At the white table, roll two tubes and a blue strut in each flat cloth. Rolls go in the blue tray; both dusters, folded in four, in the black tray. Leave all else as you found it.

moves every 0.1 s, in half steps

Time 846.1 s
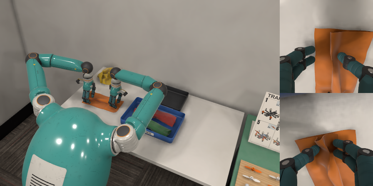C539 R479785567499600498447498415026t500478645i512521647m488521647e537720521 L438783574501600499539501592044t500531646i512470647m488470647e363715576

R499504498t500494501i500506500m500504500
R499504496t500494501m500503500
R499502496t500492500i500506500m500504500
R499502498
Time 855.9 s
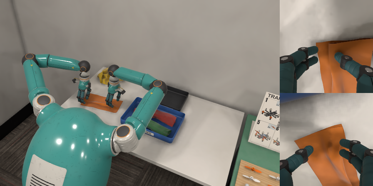C539 R477779564499600498440498420051t500466645i512534646m488533646e537717521 L430783572495599488543513589032t500525645i512476647m488476647e358715574

R493480502502522499500t500500501i500499500m500499500 L496474501504500499500
R493480504502522501500 L496474501505500497500
R493482504500526500500t500498500 L496474501505502497500
R490484506501528498500t500501500 L495476503505502497500
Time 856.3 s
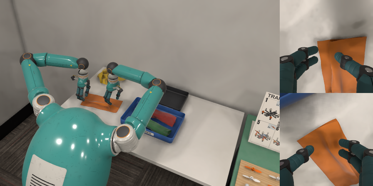C539 R475774565499600499427499432049t500466646i512532646m488532646e535714521 L429777572496600492544509589032t500525645i512476647m488476647e356713573

R488488507502528499500t500505499i500497500m500497500e485480502 L493478502504500499500
R486492506502528501500t500503500i500498500m500498500 L493478504504500499500
R486496504500530500500t500505499i500496500m500496500 L492478506
R486500506500532500500t500499500i500499500m500499500 L489478509502502499500
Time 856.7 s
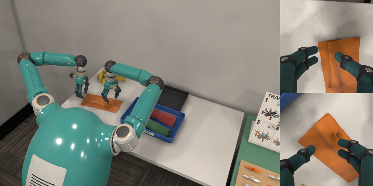C539 R472773566500600500414500449043t500470645i512530646m488530646e532711522 L428772573497600495544505589032t500525645i512476647m488476647e354712571

R485498508500532500500t500499500 L488478513503502497500
R486498506500532500500 L485478515
R486500506500532500500 L484478518504500499500
R483500508500532500500 L482480520504500499500
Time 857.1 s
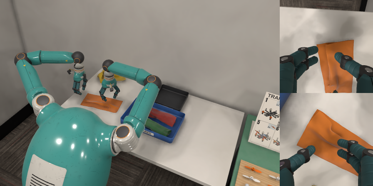C539 R469772568500600500404500471043t500469645i512530646m488529646e529711523 L425768577499600498545503589032t500525645i512476647m488476647e351711569

R481500507500532500500 L481482522504502499500
R483500508500530500500e480490505 L479482523502502499500
R483500508500530500500 L478484525502502499500
R481498509500530500500 L478486525502500499500
